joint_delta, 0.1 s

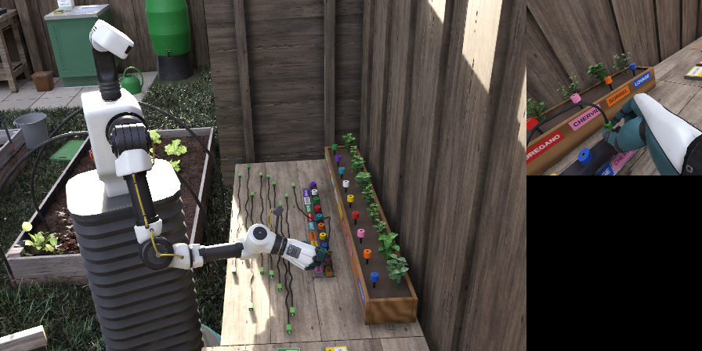R joints -5 23 88 -35 -29 129, 515 -425 64, 83 18 -53, 28 -95 11, 3, tips 22 34 124, 16 59 126, 6 45 62, -10 43 56, -22 42 51. Torso joints 419. Base. Camera -81 -1641 1066, 28 84 -47, 94 -35 -6

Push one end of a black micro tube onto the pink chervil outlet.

R503502514532482478504t500498500i500503500m500500500r500499500l500500500 B500500500
